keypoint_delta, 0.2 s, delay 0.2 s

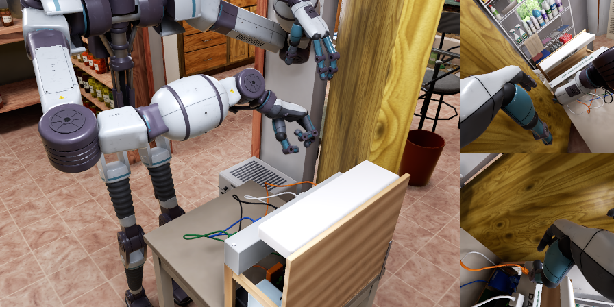R 208 591 963, 39 81 -44, 80 -6 60, 13, tips 24 34 133, 26 82 135, 9 54 92. L 218 391 1090, 0 100 0, -60 0 80, 119, tips 21 13 152, 30 -130 154, 6 -130 154. Camera 873, 0 53 85, 100 0 0

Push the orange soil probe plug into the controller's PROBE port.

R489489515494501499502500504t500500500i500500500m500500501 L500501500501499499501499499
